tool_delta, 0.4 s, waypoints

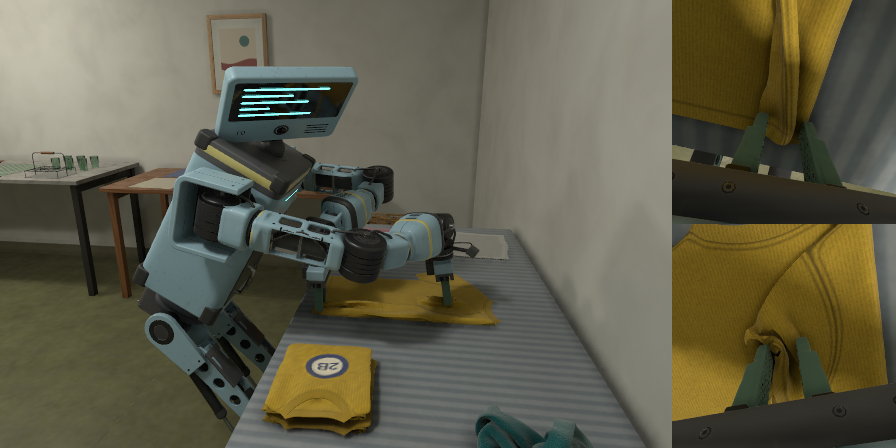R 301 578 1204, 17 98 -3, -15 -1 -99, 26. L -47 581 1186, 1 100 5, -16 5 -99, 32. Base. Camera 1388, 0 29 96, 100 1 0

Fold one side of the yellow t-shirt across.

R500498501500500500490 L500500501516500500488 B499500500
